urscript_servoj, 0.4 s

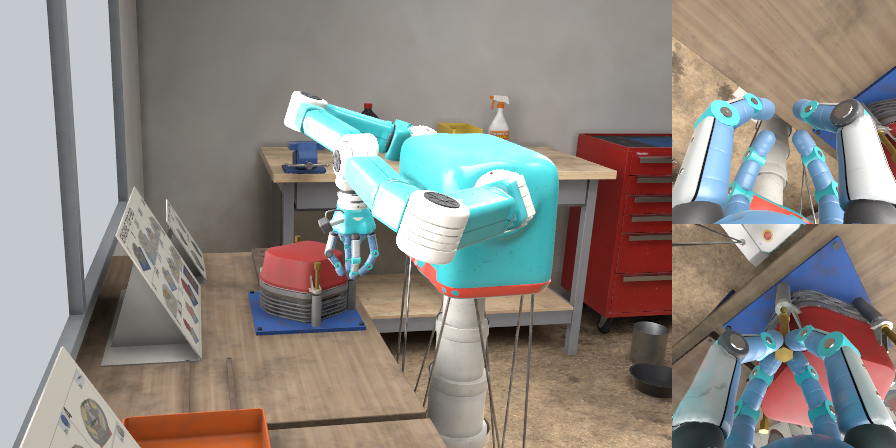R joints 105 31 -78 123 102 -80 104, 269 -26 996, 1 -1 -100, 99 15 1, 8, tips 0 -10 123, 11 0 123, 0 11 123, -11 0 123. L joints 74 68 -51 133 -78 100 80, 326 232 1017, -1 1 -100, 100 -3 -1, 25, tips 0 19 123, 19 0 123, 0 -20 123, -19 0 123. Torso joints 428. Base. Camera 600 1528 1469, -18 -95 -26, -98 17 3
servoj([1.8302, 0.5476, -1.3600, 2.1527, 1.7868, -1.4044, 1.8138]) # right
rq_move(240) # right
set_thumb([0.000, -0.010, 0.123]) # right
set_index([0.011, 0.000, 0.123]) # right
set_middle([0.000, 0.011, 0.123]) # right
set_ring([-0.011, 0.000, 0.123]) # right
servoj([1.2881, 1.1789, -0.8820, 2.3214, -1.3591, 1.7431, 1.4048]) # left
rq_move(204) # left
set_thumb([0.000, 0.019, 0.123]) # left
set_index([0.019, 0.000, 0.123]) # left
set_middle([0.000, -0.020, 0.123]) # left
set_ring([-0.019, 0.000, 0.123]) # left
set_torso([0.428])
set_base([0.000, 0.000, 0.0000])

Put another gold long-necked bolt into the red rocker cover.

servoj([1.8140, 0.5436, -1.3788, 2.1657, 1.7518, -1.3901, 1.8271]) # right
rq_move(255) # right
set_thumb([0.000, 0.006, 0.113]) # right
set_index([-0.011, -0.001, 0.109]) # right
set_middle([0.001, -0.013, 0.106]) # right
set_ring([0.012, -0.001, 0.108]) # right
rq_move(205) # left
set_middle([0.000, -0.020, 0.124]) # left
set_ring([-0.020, 0.000, 0.123]) # left
set_base([0.000, 0.000, -0.0002])
